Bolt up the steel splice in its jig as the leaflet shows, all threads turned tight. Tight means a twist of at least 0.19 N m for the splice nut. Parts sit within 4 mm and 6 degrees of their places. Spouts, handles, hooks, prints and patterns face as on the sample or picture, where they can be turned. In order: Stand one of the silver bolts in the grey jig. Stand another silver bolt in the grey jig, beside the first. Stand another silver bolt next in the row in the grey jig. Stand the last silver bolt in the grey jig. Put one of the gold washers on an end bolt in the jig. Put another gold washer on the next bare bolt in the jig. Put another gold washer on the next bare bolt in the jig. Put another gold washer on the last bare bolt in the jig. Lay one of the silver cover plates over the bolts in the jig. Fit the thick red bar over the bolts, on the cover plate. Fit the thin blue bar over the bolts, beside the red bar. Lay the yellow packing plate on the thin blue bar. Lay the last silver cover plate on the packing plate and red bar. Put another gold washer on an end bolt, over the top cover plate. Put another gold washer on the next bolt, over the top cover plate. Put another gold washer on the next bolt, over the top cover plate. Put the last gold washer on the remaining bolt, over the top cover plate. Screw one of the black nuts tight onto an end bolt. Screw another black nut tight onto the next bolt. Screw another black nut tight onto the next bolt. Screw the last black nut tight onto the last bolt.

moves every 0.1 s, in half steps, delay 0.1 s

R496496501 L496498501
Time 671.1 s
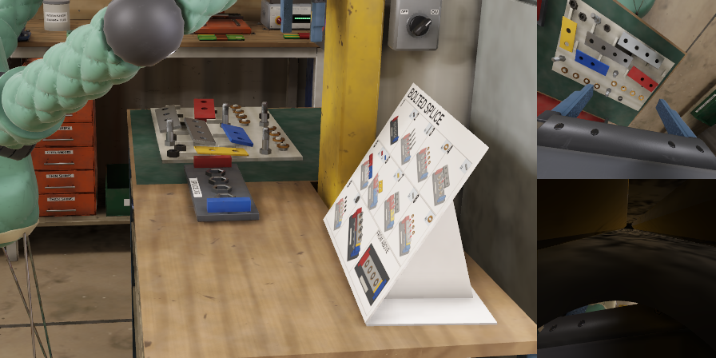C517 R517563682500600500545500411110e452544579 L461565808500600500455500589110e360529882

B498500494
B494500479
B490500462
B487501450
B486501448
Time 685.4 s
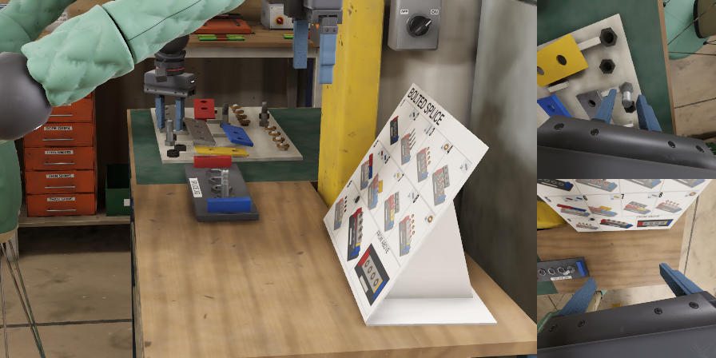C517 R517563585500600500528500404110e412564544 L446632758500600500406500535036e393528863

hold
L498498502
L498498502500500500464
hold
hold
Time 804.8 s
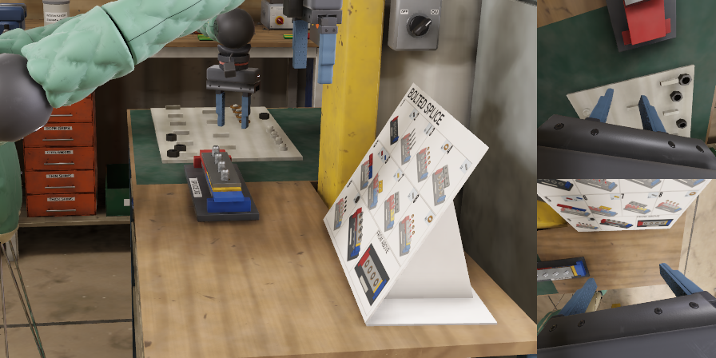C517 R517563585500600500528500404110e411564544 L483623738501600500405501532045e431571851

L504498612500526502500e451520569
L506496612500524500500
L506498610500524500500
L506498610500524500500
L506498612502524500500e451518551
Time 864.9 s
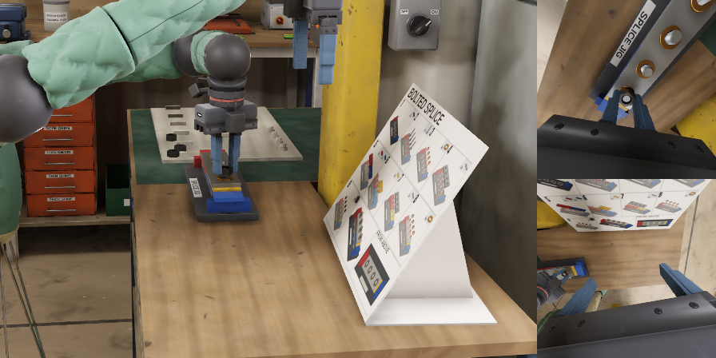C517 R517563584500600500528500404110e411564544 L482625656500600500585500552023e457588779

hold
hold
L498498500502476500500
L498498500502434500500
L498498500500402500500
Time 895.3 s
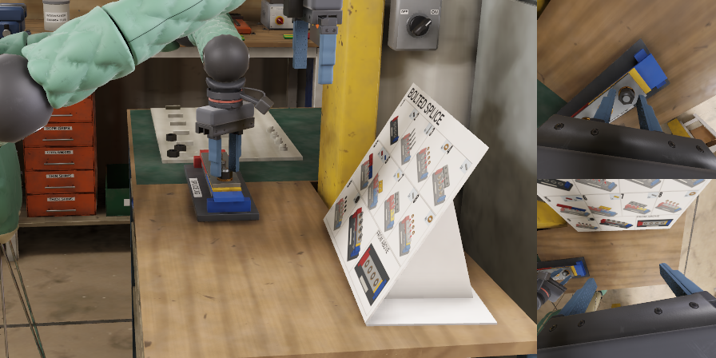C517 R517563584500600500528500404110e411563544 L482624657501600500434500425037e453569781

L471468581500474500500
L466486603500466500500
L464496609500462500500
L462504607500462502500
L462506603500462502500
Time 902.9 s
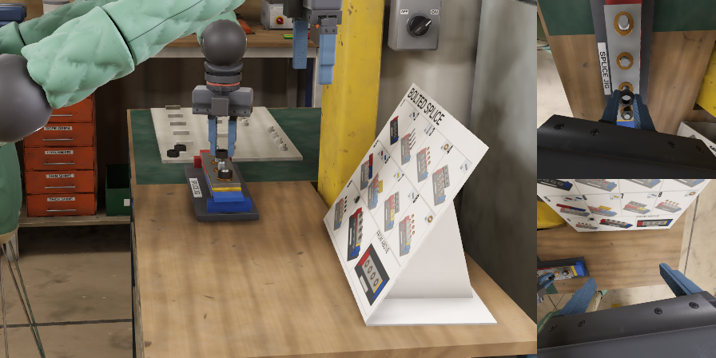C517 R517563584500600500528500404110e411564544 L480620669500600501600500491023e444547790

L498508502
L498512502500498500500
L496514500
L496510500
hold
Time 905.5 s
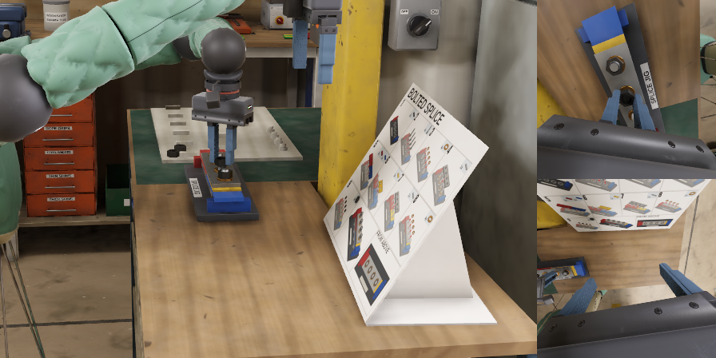C517 R517563584500600500528500404110e411564544 L480624669500600500412500548023e455581793

L498500502500614502500
L498500502500612500500
L498500502500612500500
L498500500500614500500
L498500500500616500500
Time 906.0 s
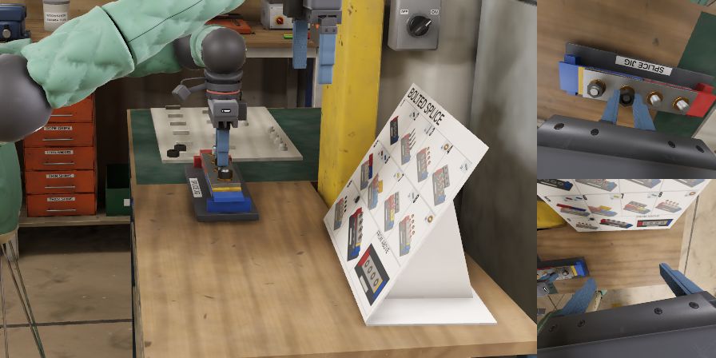C517 R517563584500600500528500404110e411564544 L480624669500600500495500600023e456587792

L498500500500614500500
L498500502500614500500
L498498502500606500500
L498498502500570500500
L498498500500526500500
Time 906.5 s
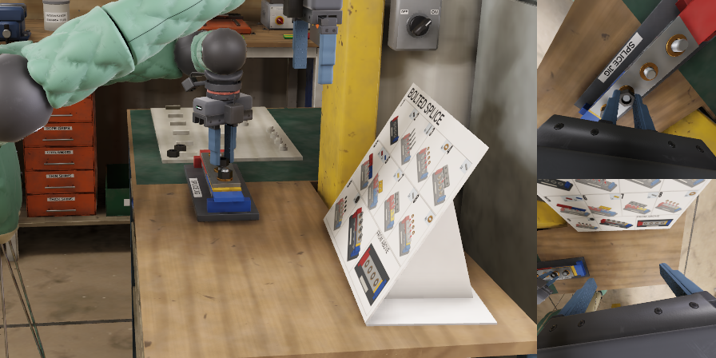C517 R517563584500600500528500404110e411564544 L480624670500600500582500557023e457591792

hold
hold
L498498500500500500513
hold
hold
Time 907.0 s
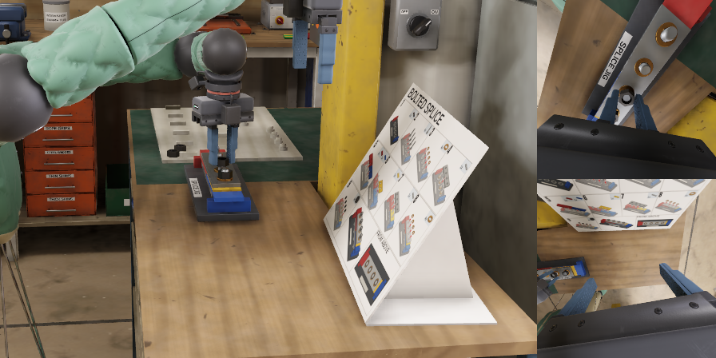C517 R517563585500600500528500404110e411564544 L480624669499600501588500547036e457591791

hold
L496496504500492498500
L496496504500456498500
L496498502500416500500
L498498500500394500500
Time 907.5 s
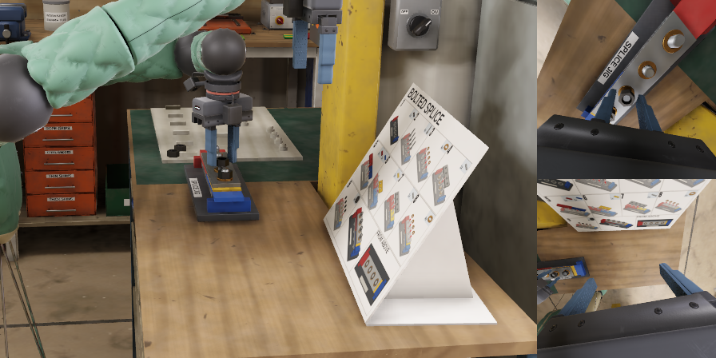C517 R517563585500600500528500404110e411564544 L480624670500600501576500564036e457590792

L498498500500388500500
L498496502500390500500
L498496502500390498500
L498496502500390498500
L496496500498388500500
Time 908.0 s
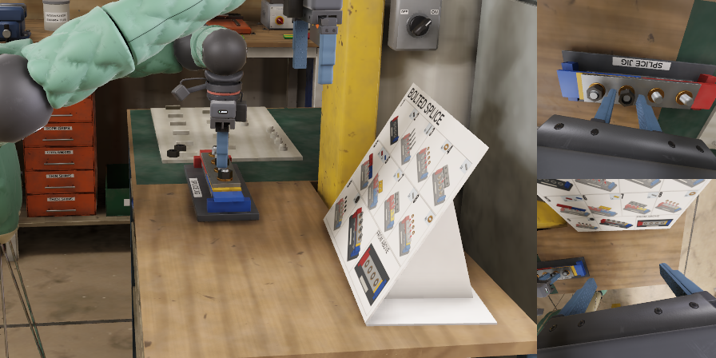C517 R517563584500600500528500404110e411564544 L480625669500600501486499599036e456587792

L496498500498390500500
L498498502500390500500
L498496502500388500500
L496496500500390500500
L496496500500390498500
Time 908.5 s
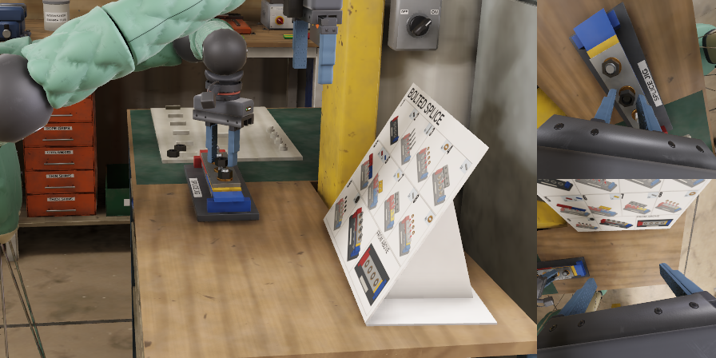C517 R517563584500600500528500404110e411564544 L480625669499600500409500541036e455582793

L498496502500390498500
L498496502500388500500
L496498502500392500500
L498496500500390500500
L498496502500390500500
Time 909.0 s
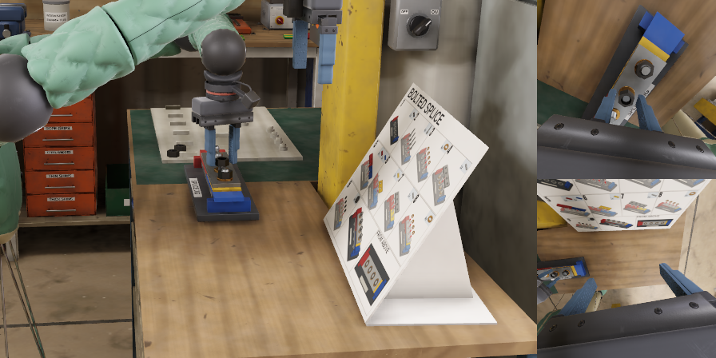C517 R517563584500600500528500404110e411564544 L480625669500600500416500445036e454575793

L498496502500390500500
L498496502500388498500
L496496502500390500500
L496498502500392500500
L498498502500390500500
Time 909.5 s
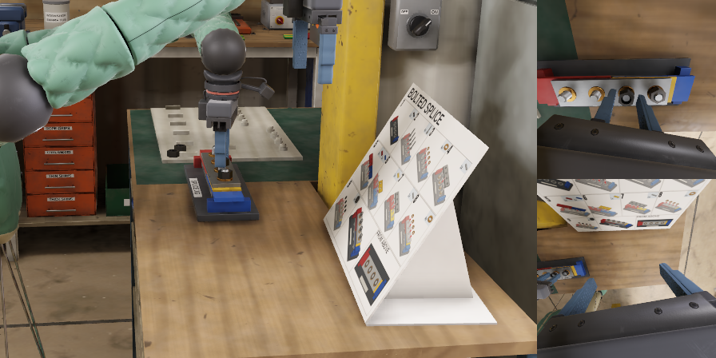C517 R517563584500600500528500404110e411564544 L480625669500600500502500400036e452567793

L498496500500390498500
L498496500500390500500
L496496500500396500500
L498496502500434500500
L498496502500474500500
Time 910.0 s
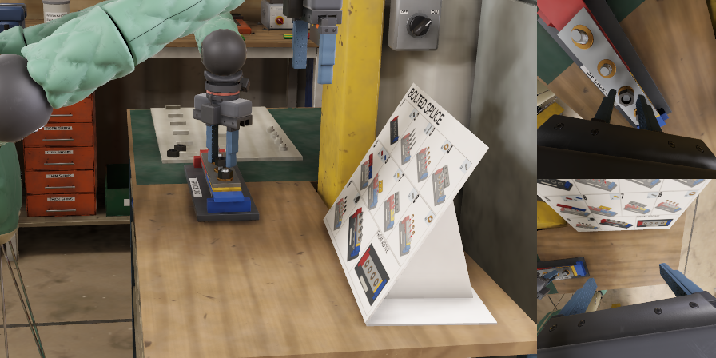C517 R517563584500600500528500404110e411564544 L480625669500600501582500443036e449557792

hold
L498498502500500500464
hold
hold
hold
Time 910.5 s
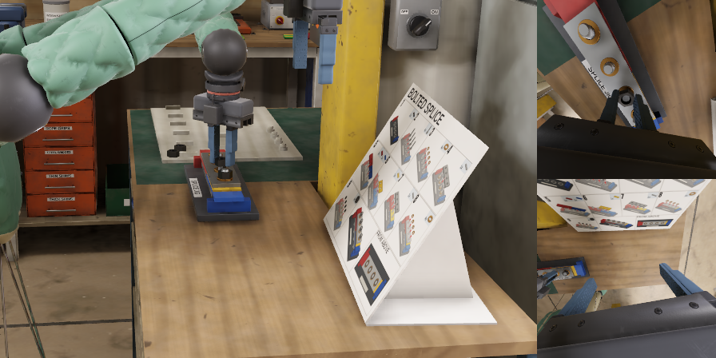C517 R517563585500600500528500404110e411564544 L480625669500600501585500447023e448556791

L496496500500508500500
L496496500500544500500
L496496500500586500500
L498496500500606500500
L498498500500610500500
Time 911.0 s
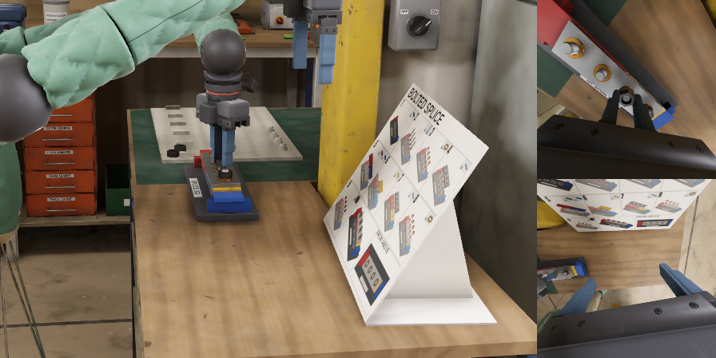C517 R517563584500600500528500404110e411564544 L480625669500600501557500418023e449559792

L498498500500612500500
L498496500498612500500
L498496500498612500500
L498496500500614500500
L496496500500612500500
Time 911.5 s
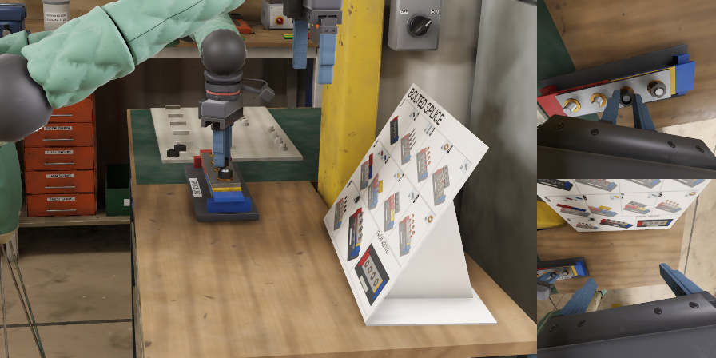C517 R517563584500600500528500404110e411564544 L480625669500600500461500408023e452569793

L496496500498610500500
L498496500498612500500
L498496500500612500500
L498496500500612500500
L496496500498612500500
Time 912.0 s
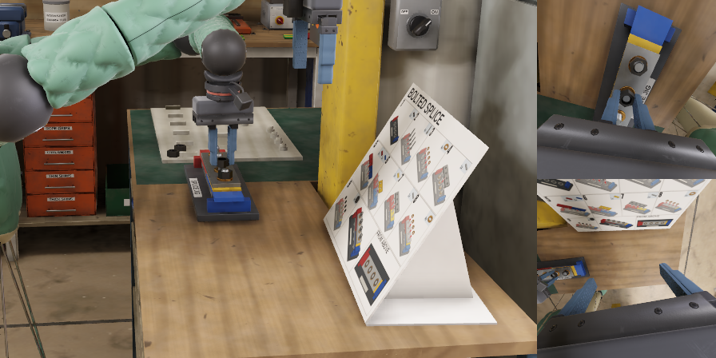C517 R517563585500600500528500404110e411564544 L480625669500600500401500483023e454577793

L496496500498612500500
L496496500500610500500
L498496500500610500500
L498496500498612500500
L496496500498610500500
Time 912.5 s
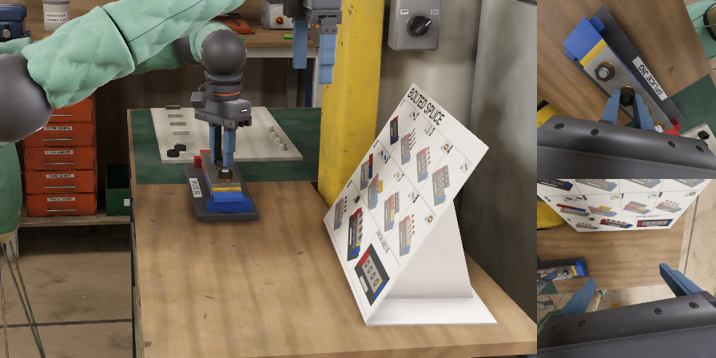C517 R517563584500600500528500404110e411564544 L480625669500600500433500575023e456584793

L496496500500612500500
L496496500500610500500
L498496500500612500500
L498496500500610502500
L498496500500610502500
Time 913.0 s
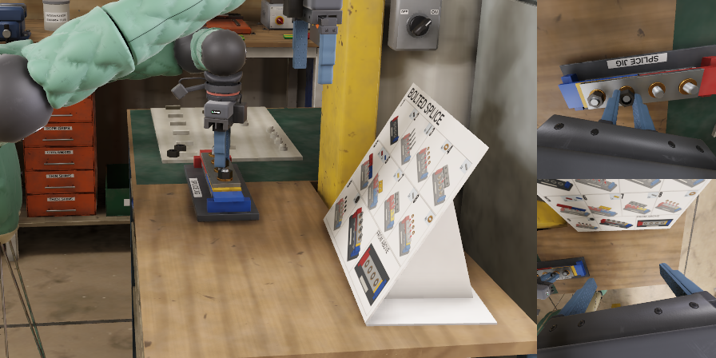C517 R517563584500600500528500404110e411564544 L480625669500600501528499596023e456588792

L496496502498612500500
L496496502498602500500
L498496500500564500500
L498496500500524500500
hold
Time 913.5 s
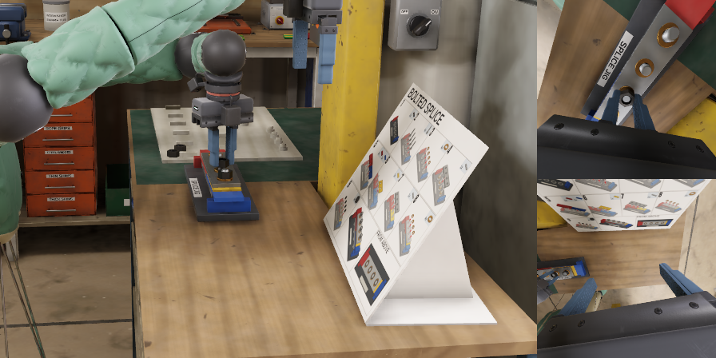C517 R517563585500600500528500404110e411564544 L480625669500600501588500548023e457592791

hold
L498496500500500500513
hold
hold
hold
L496498502500492500500
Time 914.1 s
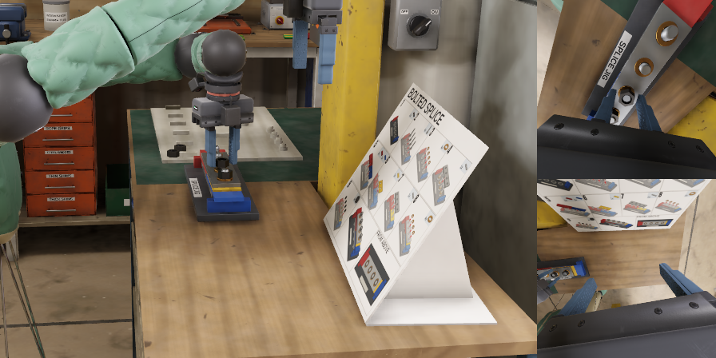C517 R517563584500600500528500404110e411564544 L480625669500600501588500547036e457592791

L496498504500454500500
L498496502500414500500
L498496502500394500500
L498498500500392498500
L498498502500392498500
